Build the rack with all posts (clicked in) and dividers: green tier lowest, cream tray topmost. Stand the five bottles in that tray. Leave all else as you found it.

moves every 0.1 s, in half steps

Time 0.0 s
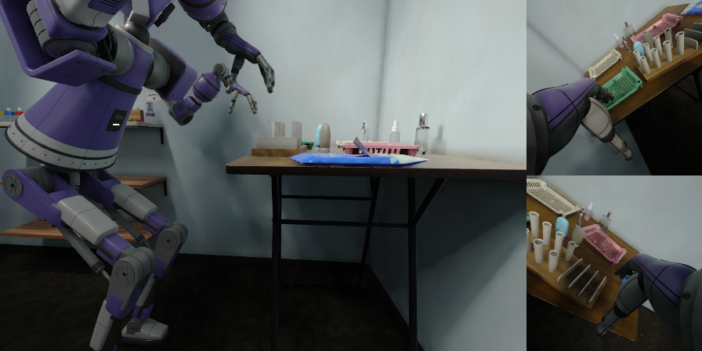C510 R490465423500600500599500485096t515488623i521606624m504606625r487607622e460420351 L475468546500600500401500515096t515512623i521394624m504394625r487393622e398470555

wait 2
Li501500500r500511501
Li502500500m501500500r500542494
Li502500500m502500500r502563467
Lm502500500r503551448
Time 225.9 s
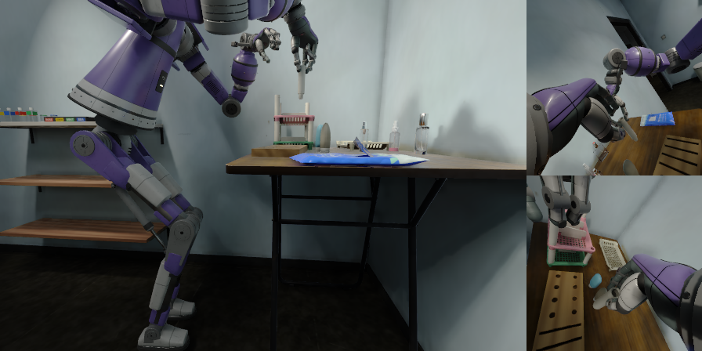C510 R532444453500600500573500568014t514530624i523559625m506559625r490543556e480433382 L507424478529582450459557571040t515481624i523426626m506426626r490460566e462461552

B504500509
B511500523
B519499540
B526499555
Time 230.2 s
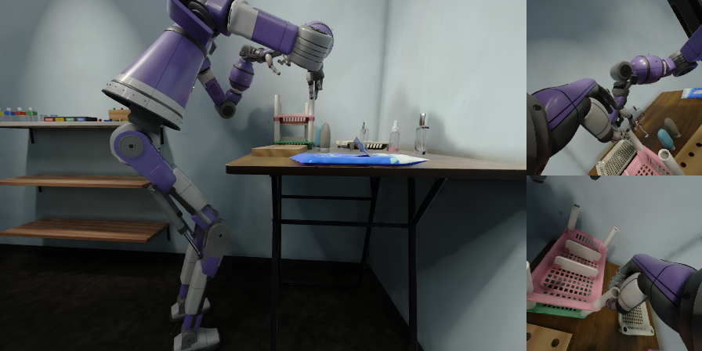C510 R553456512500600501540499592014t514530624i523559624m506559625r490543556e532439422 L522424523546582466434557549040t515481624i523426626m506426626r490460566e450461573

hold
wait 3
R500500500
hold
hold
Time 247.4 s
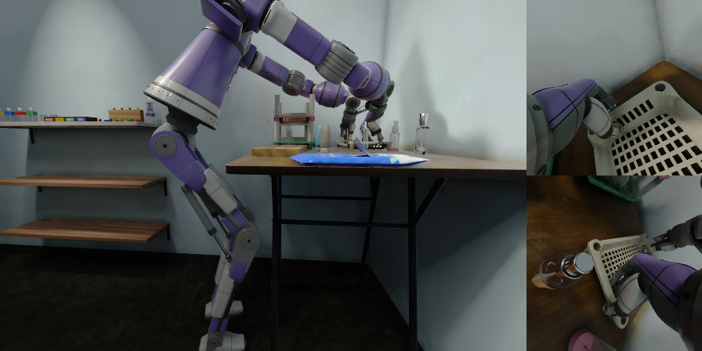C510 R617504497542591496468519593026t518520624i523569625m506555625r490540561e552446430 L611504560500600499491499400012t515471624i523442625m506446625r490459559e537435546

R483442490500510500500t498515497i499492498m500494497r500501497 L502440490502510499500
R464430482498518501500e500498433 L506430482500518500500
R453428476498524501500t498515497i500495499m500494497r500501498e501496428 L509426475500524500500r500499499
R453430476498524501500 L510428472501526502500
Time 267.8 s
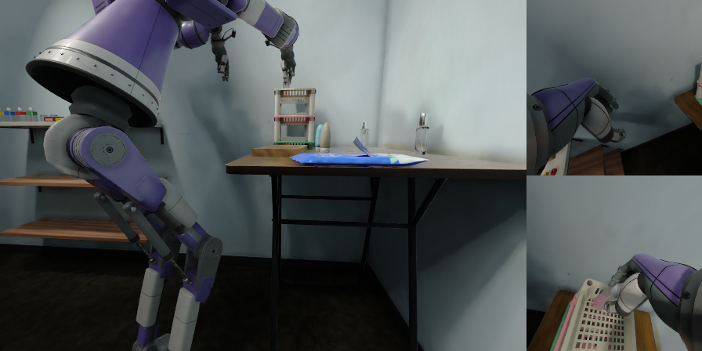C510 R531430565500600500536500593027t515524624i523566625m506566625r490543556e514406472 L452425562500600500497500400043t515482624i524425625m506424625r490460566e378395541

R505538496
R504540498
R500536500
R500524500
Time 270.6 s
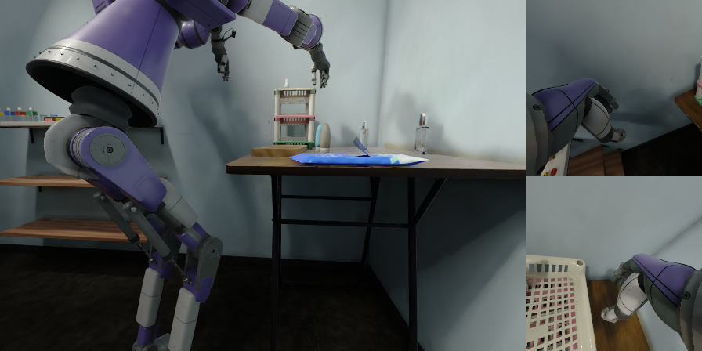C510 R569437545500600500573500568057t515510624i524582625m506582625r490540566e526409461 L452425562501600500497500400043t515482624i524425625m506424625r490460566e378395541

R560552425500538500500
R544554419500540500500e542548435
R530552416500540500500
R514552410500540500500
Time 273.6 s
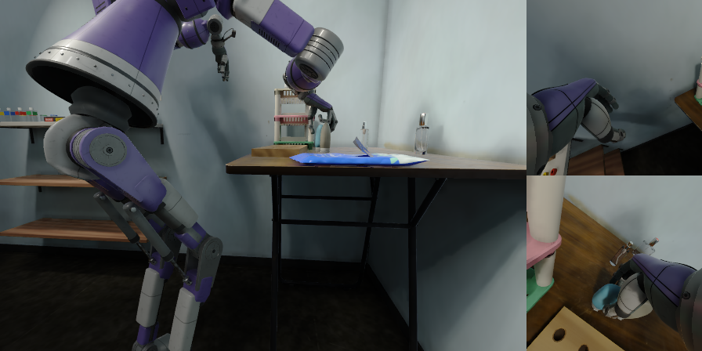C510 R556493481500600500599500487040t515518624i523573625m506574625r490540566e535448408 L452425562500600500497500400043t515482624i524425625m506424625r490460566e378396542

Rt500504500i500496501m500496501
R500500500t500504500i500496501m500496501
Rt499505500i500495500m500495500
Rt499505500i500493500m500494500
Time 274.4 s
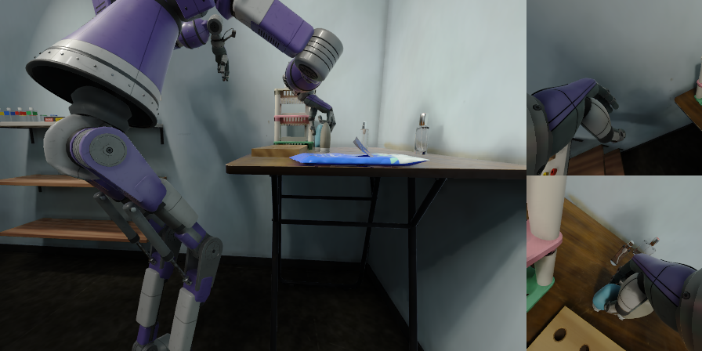C510 R556493481500600500599500487027t515524625i524566626m506567626r490540566e534448408 L452425562500600500497500400043t515482624i524425625m506424625r490460566e378396542

Rt501513497i499495498m500495498
Ri499494498m500495498r500500497
Rt501512497i499492498m500493497r500500497
hold
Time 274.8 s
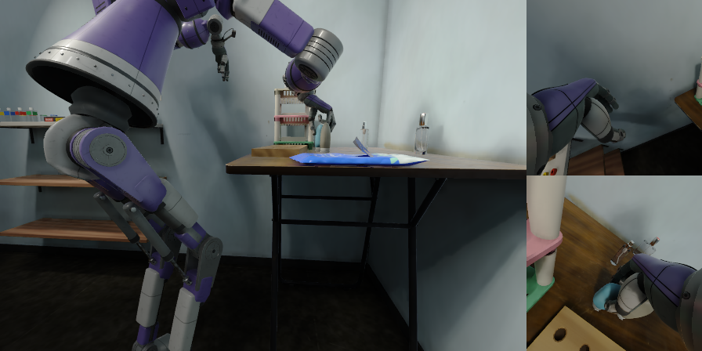C510 R556494481500600500599500487025t515525624i524565625m506566625r490540561e534448408 L452425562500600500497500400043t515482624i524425625m506424625r490460566e378396542

Rr500500497
R500496500
R500476500t501513497i499494498m500494498r500501497
R502452504
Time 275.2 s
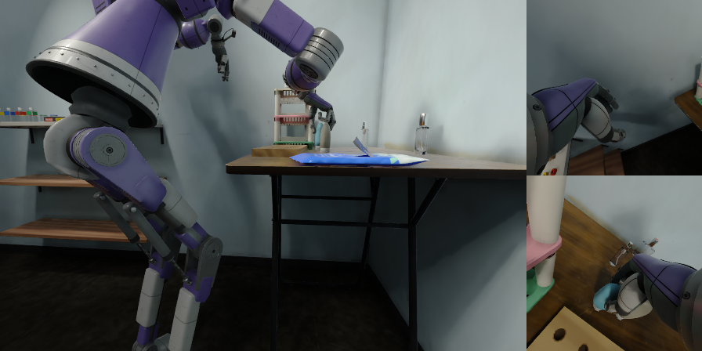C510 R556491481500600500599500487025t515525624i523565625m507566625r490541558e535448408 L452425562500600500497500400043t515482624i524425625m506424625r490460566e378396542

R509424516500494500500e518470516
R517408530500488500500i500494499r500501498e521460526
R527402543500484500500e522458537
R530406552500480500500e517458545
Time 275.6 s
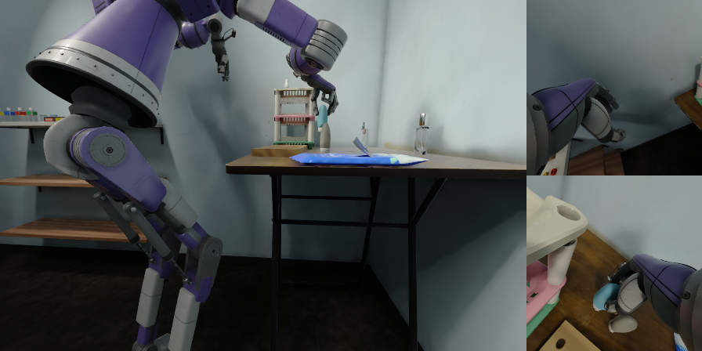C510 R560472488500600500600500496025t515525624i524565626m507566625r490542556e539441413 L452425562500600500497500400043t515482624i524425625m506424625r490460566e378396542

R533406558500476500500r500502499
R533406560500474500500
R533412564500474500500
R532416571500472500500
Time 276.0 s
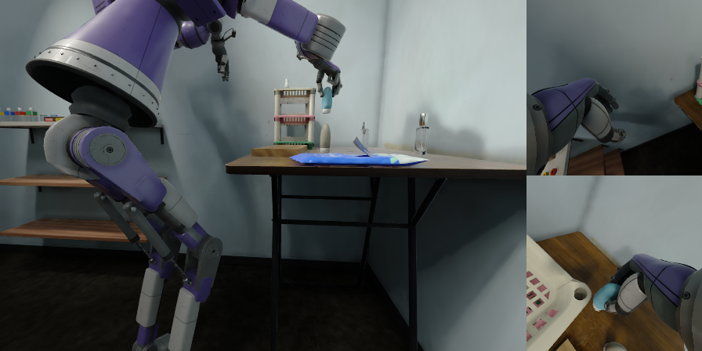C510 R566454500500600500599500514025t515525624i524565626m507566625r490544555e541432424 L452425562500600500497500400043t515482624i524425625m506424625r490460566e378395541

R524424579502468499500
R516424586502464499500
R505424585502464499500
R497420581502466499500
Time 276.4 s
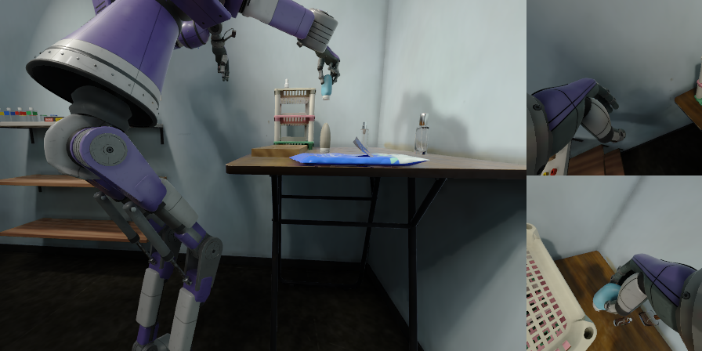C510 R569438518499600500592501539025t515525624i524565626m507566625r490544555e539422438 L452425562500600500497500400043t515482624i524425625m506424625r490460566e378395541

R487422579501466497500
R479430580501466497500
R465450584502466499500e471450560
R453476580500466500500
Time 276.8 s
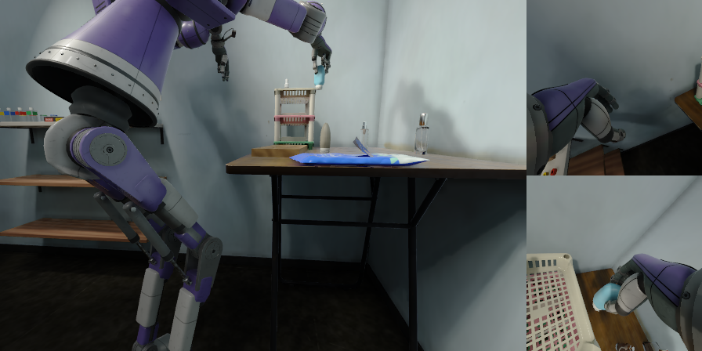C510 R564425534500600500580501559025t515525624i524565626m507566625r490544555e534410451 L452425562500600500497500400043t515482624i524425625m506424625r490460566e378395541

R443494578500464500500
R437502578502462499500
R439512573502466499500
R445522562502472499500
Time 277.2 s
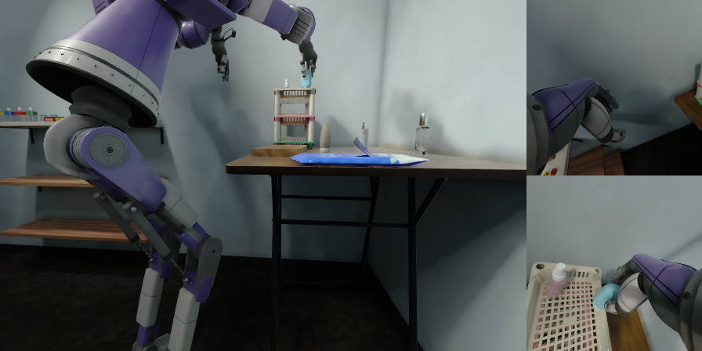C510 R551427549500600499563500578025t515525624i524565626m507566625r490544555e526407461 L452425562500600500497500400043t515482624i524425625m506424625r490460566e378395542

R466534538502482499500
R486542514
R499534503
R502518499
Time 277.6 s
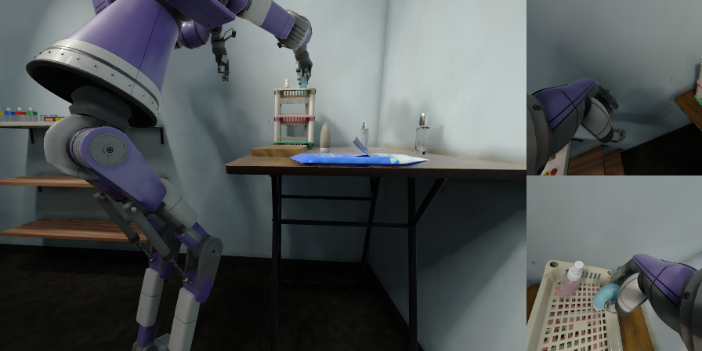C510 R548434553500600500559500581025t515525624i524565626m507566625r490544555e524411463 L452425562500600500497500400043t515482624i524425625m506424625r490460566e378395542

R500506500
R500502500
hold
Rt502513497
hold
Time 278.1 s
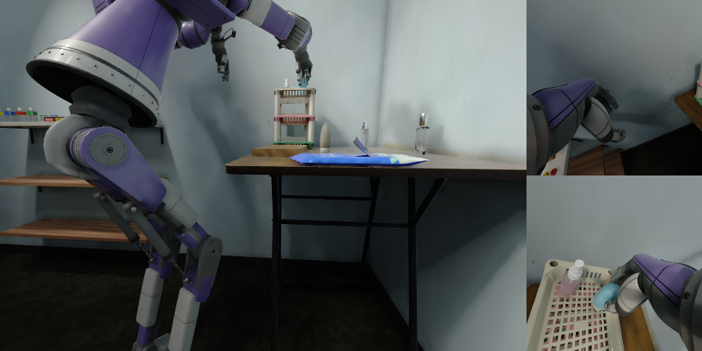C510 R548434553500600500559500581025t515525624i524565626m507566625r490544555e524412463 L452425562500600500497500400043t515482624i524425625m506424625r490460566e378395541

hold
R500506500
R499512498
R501514497
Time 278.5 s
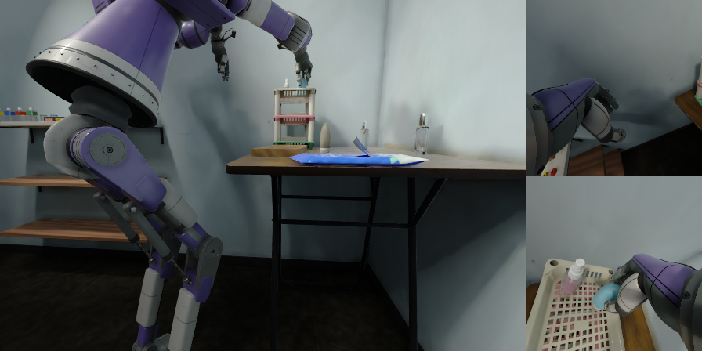C510 R548435553500600500559500581025t516525624i524565626m507566625r490544555e524413463 L452425562500600500497500400043t515482624i524425625m506424625r490460566e378395541

R502512499
R500508500
hold
hold
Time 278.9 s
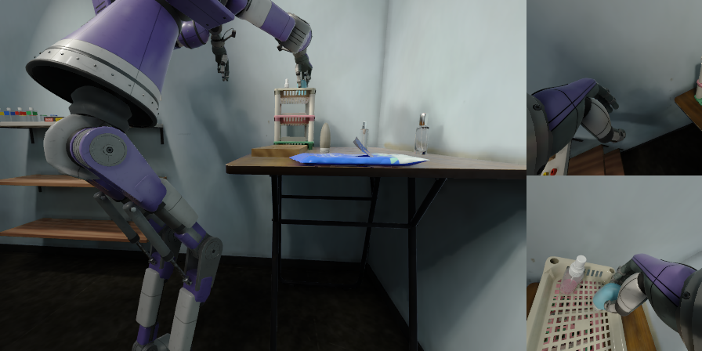C510 R548437553500600500559500581025t516525624i524565626m507566625r490544555e524414462 L452425562500600500497500400043t515482624i524425625m506424625r490460566e378395541

hold
Rt501507499i499497499m500497499
R500500500t500499500i500499500m500499500
Ri500501500m500501500
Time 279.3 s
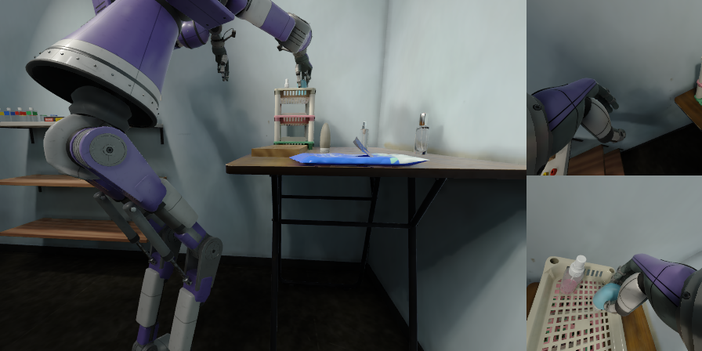C510 R548437553500600500559500581027t516524625i524566626m507567625r490544555e524414462 L452425562500600500497500400043t515482624i524425625m506424625r490460566e378395541

R500498500t500499500i500502500m500502500
Rt500499500i500503500m500503500
R501494502t500497500i500503500m500503500
R501478502t500492500i500510500m500508500r500498504
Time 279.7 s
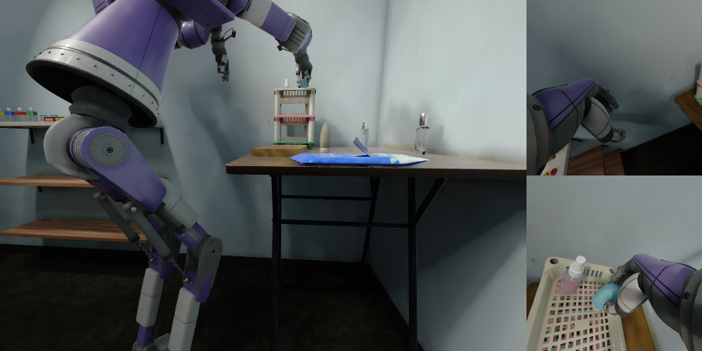C510 R548436553500600500559500581033t516522625i524569626m507570625r490544555e524413463 L452425562500600500497500400043t515482624i524425625m506424625r490460566e378395542

R500456500t500487500i500514500m500513500r500499505
R503432497t500490500i500513500m499512500r500499505
R508422488500502500500r500499506
R525448466500512500500i499502500e519470483
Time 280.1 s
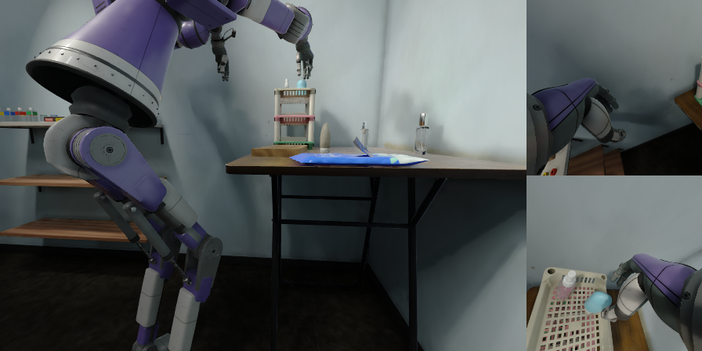C510 R549422551500600501560499580057t516511625i524583626m506583625r490541563e523406464 L452425562500600500497500400043t515482624i524425625m506424625r490460566e378395541

R542490439498524501500r500499504
R554522421498528501500
R554534417500530500500r500499502
R547542415500530500500
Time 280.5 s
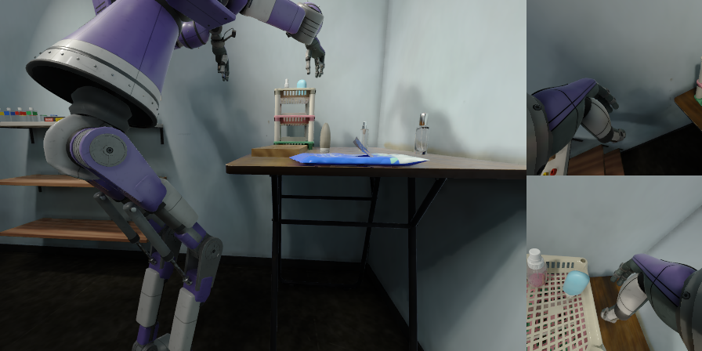C510 R560427535500600500575500566058t516510625i523583626m506583625r490540566e533411453 L452425562500600500497500400043t515482624i524425625m506424625r490460566e378396542

R543546415498530501500
R536552414498530501500
R530556412500530500500
R520558414500530500500e524538423
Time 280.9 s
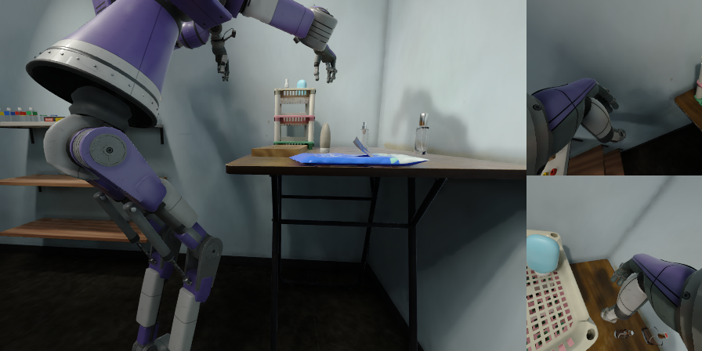C510 R567437517501600501587499549058t516510625i523583626m506583625r490540566e539420439 L452425562501600500497500400043t515482624i524425625m506424625r490460566e378396542

R515560411498530501500e518536423
R507560413499528503500e513536427
R502562410499530503500e508536425
R494560412498530501500
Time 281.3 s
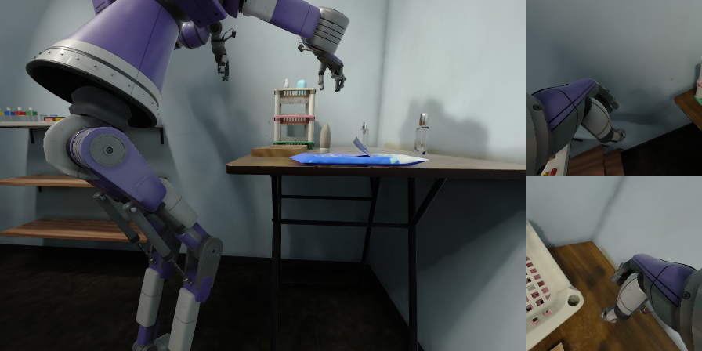C510 R568450499500600501596500529058t516510625i523583626m506583625r490540566e543428423 L452425562501600500497500400043t515482624i524425625m506424625r490460566e378396542

R488556414498528501500
R480562411498528501500
R476558415498528501500
R469556415498528501500
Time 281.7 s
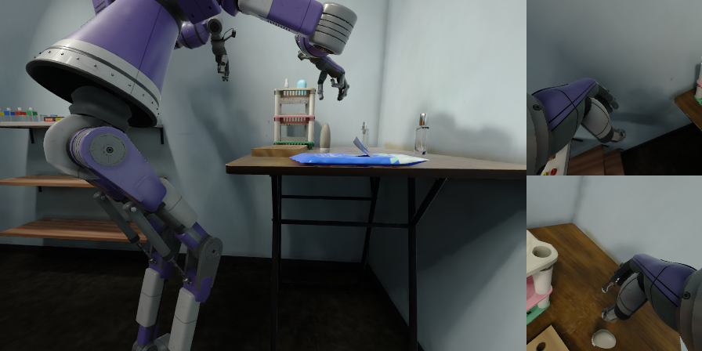C510 R564462481500600500600500509058t516510625i523583626m506583625r490540566e542434407 L452425562500600500497500400043t515482624i524425625m506424625r490460566e378395541

R465558415498528501500e491510432
R462556418498526501500e491504437
R465552426498524501500
R474546448501518502500
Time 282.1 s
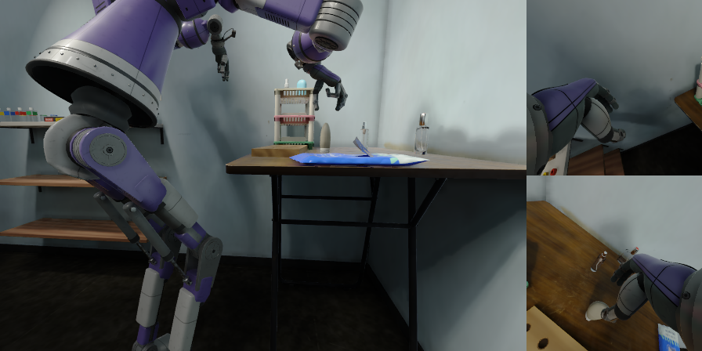C510 R557473465500600500600500491058t516510625i523583626m506583625r490540566e540435394 L452425562501600500497500400043t515482624i524425625m506424625r490460566e378396542

R487538473501510502500
R494528490
R499516498
hold
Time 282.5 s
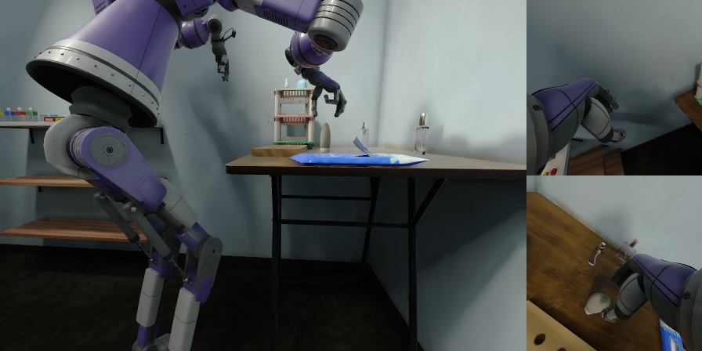C510 R556478463500600500599500488058t516510625i523583626m506583625r490540566e539436391 L452425562500600500497500400043t515482624i524425625m506424625r490460566e378396542

R500504500
hold
hold
hold
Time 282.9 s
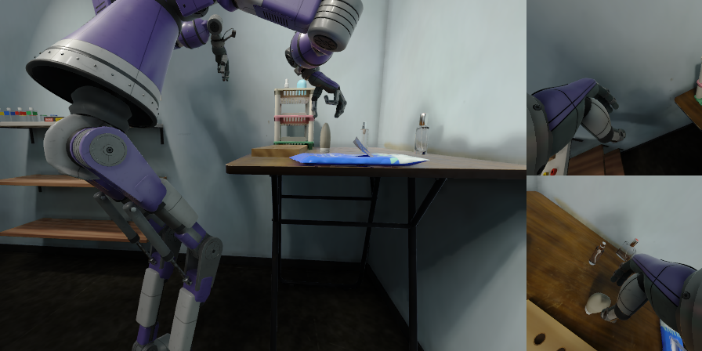C510 R556478463499600500599501489058t516510625i523583626m506583625r490540566e539437390 L452425562500600500497500400043t515482624i524425625m506424625r490460566e378395542

R503524501t499505500i500496500m500495500
R503550501
R501564502i500496500m500495500
R500558500t500504500i500495500m500495500
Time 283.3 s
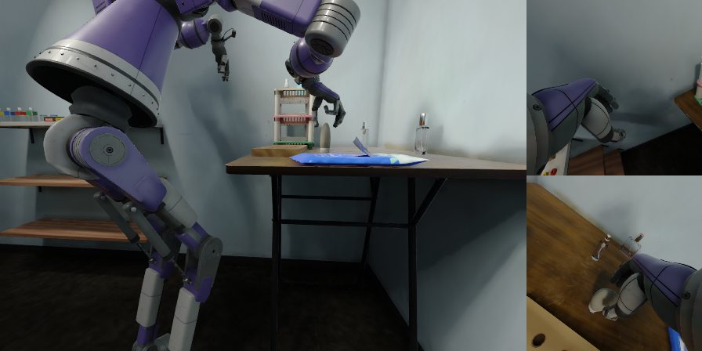C510 R556488463499600500599501489049t515515625i523579626m506578625r490540566e537440390 L452425562500600500497500400043t515482624i524425625m506424625r490460566e378396542

R500542500t500504500i500495500m500495500
R500528500t500504500i500494500m500495500
R500514500t500504500i500494500m500495500
Rt500504500i500494500m500495500
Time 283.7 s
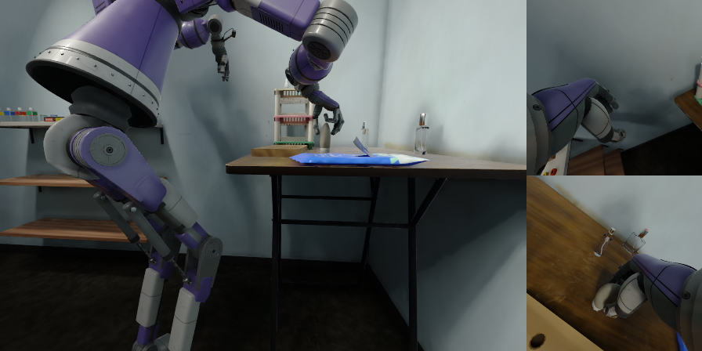C510 R556493463499600500599501489037t515519625i523571626m506572625r490540566e536442390 L452425562500600500497500400043t515482624i524425625m506424625r490460566e378396542

Rt500505500i500493500m500495500
Rt500505500i500493500m500495500
Rt500505500i500493500m500495500
Rt500500499i500498499m500495500
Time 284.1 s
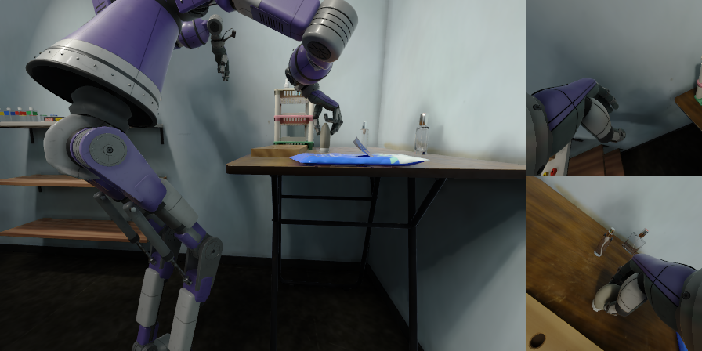C510 R556493463500600500599500489028t515522625i524565626m506566626r490540566e536442390 L452425562500600500497500400043t515482624i524425625m506424625r490460566e378395542

Rt500503500i500496499m500499500
Rt501508499i500495499m500499499r500500499
Rt501513497i499493498m500497498r500500497
Rt501515497i499492498m500495498
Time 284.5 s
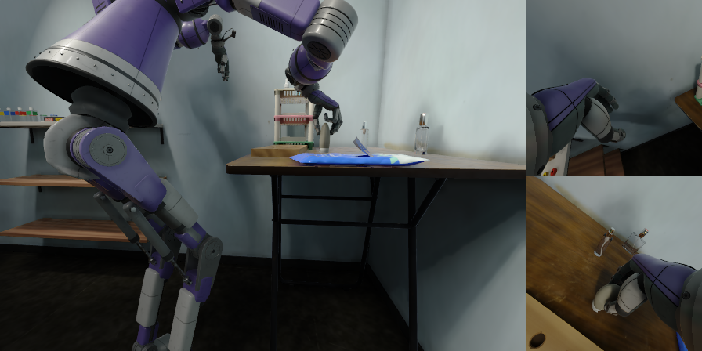C510 R556493463499600500599501489027t515523625i524565626m506565625r490540564e536442390 L452425562500600500497500400043t515482624i524425625m506424625r490460566e378396542

Rr500500497
Rr500500497
Rt502513497r500500497
Rr500500497
R501496502
